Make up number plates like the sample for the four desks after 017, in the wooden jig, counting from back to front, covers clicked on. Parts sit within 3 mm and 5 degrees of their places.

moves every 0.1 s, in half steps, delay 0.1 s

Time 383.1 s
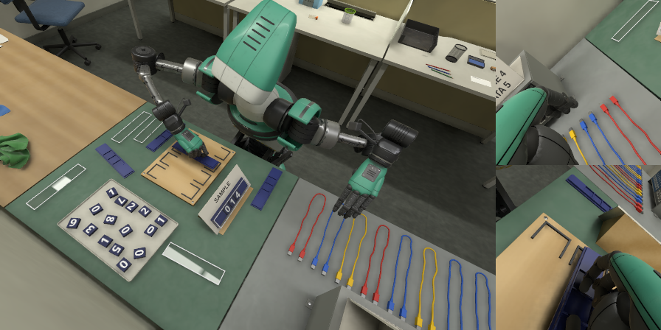C554 R469701405498600502588502452019t517523607i517568609m506545563r490543556l478542551e410652489 L591654337500600500560500580096t515512623i521394624m504394625r487393622l472396602e643667399

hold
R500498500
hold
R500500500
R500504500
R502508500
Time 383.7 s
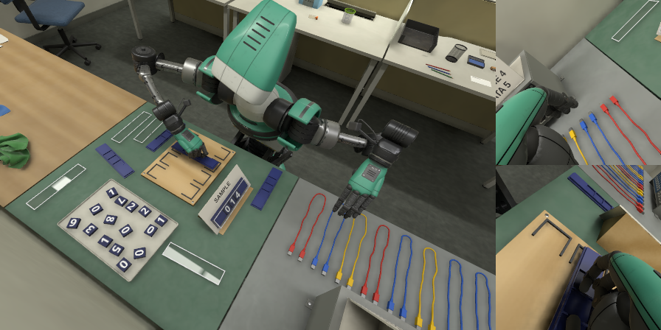C554 R468701405497600501588503453019t517523607i517568609m506545563r490543556l478542551e410652489 L591654337500600500560500580096t515512623i521394624m504394625r487393622l472396602e643667399

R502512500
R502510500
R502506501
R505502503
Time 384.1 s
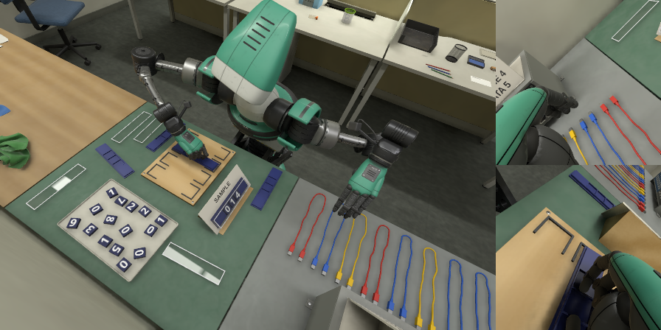C554 R469703405497600501588503453019t517523607i517568609m506545563r490543556l478542551e410653488 L591654337500600500560500580096t515512623i521394624m504394625r487393622l472396602e643667399

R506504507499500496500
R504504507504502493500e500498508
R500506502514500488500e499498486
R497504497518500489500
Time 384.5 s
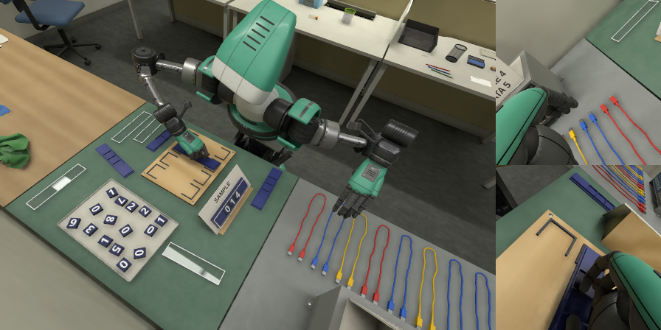C554 R469704406500600503588501452019t517523607i517568609m506545563r490543556l478542551e410653489 L591653337500600500560500580096t515512623i521394624m504394625r487393622l472396602e643667399

hold
hold
R500500500
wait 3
Rt499505498i501494497
Rt500500499i500499500
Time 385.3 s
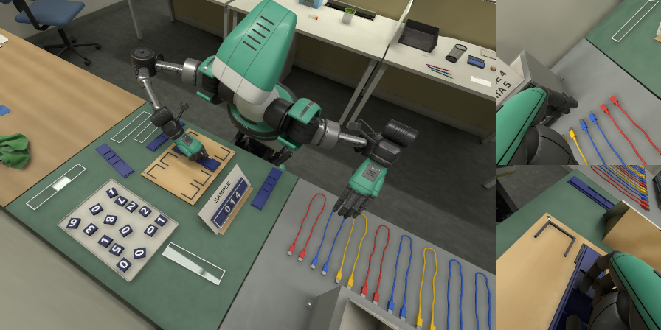C554 R469705406504599509588501452020t517522607i517569609m506545563r490543556l478542551e410653486 L591654337500600500560500580096t515512623i521394624m504394625r487393622l472396602e643667399

Rt500499500i500501500
Rt500498500i500502500
Rt500497500i500503500
Rt499496500i499505500m500500501r500499501l500500501
Rt499498500i499505500m500499505r500498503l501498503
Ri499503499m500500506r501497504l501497504
Rt500501499i500501499m500500506r500499506l500499503
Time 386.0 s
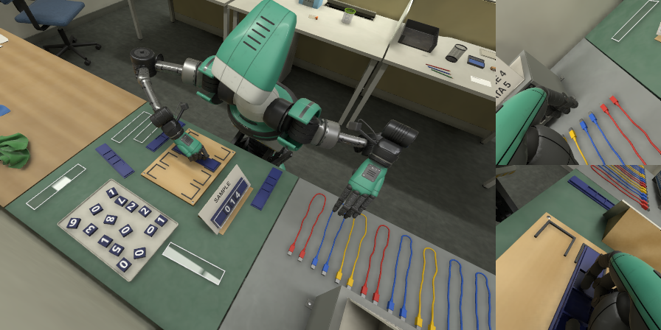C554 R469705406504599509588501452026t516518607i516574609m506544566r490542558l478540553e410653486 L591654337500600500560500580096t515512623i521394624m504394625r487393622l472396602e643667399

Rm500500506r500499504l501498503
R500490500l500501503
R500472500m500500503r500500502l500501503
R493456487500508500500r500500502l500501503
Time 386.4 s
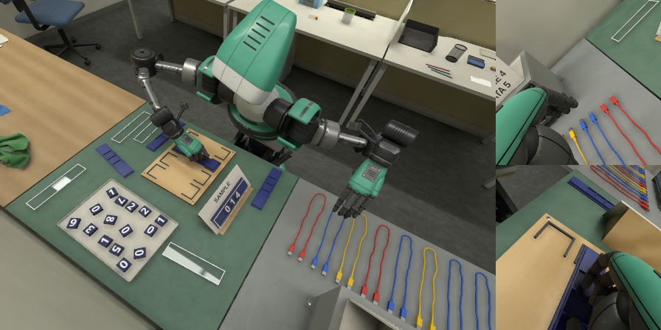C554 R469704406504599510588501452025t517519606i516575608m506544573r490540563l478539557e410653486 L591654337500600500560500580096t515512623i521394624m504394625r487393622l472396602e643667399

R479452464500524502500m500500501r500500502
R461458435502544501500r500500502e501476479
R447466412503560503500e501474469
R438476398503568503500e501468463
